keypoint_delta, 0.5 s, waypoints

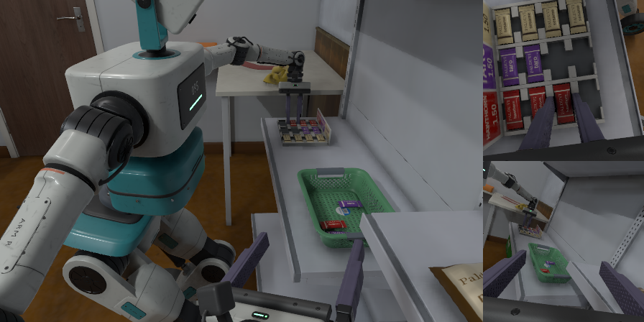R 90 338 346, 45 7 89, 87 -27 -41, 128. L 221 564 1338, -1 96 -27, -100 -1 0, 32. Base. Camera 589, 0 50 87, 100 1 0

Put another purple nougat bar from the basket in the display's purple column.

R500500500500500500500500500 L502468479503499496502499500 B500500500
